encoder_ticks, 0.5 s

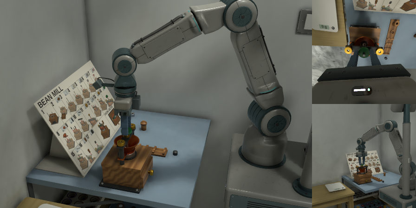R joints -24 18 -2 100 1 61 15, 503 189 192, 0 1 -100, 13 -99 -1, 35. Torso joints 431. Camera 169 1090 767, 23 -86 -46, -97 -26 1
1770,2257,2028,3191,2059,2741,2215,35,431

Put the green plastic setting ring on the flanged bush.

1770,2264,2029,3199,2059,2726,2214,0,431
